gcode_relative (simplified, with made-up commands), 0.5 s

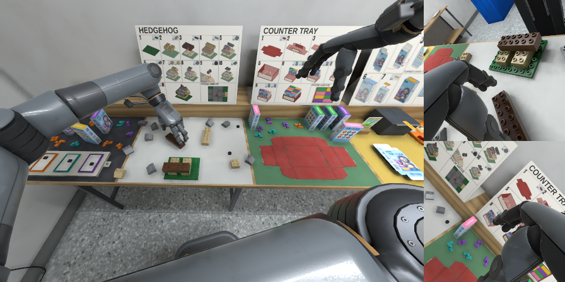R 400 -378 306, 0 0 -100, 100 1 0, 96, tips 17 -13 122, 29 106 123, 6 107 125, -18 107 121. L 554 42 53, 0 0 -100, 78 62 0, 96, tips 17 13 122, 29 -102 125, 6 -107 125, -13 -40 67. Head -14 51. Camera 124 -19 498, 61 -15 -77, -24 -97 0

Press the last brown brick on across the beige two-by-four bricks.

T2 G91 G1 X1.1 Y1.7 Z-29.4 A0.0 B0.0 C-0.5 S96.0
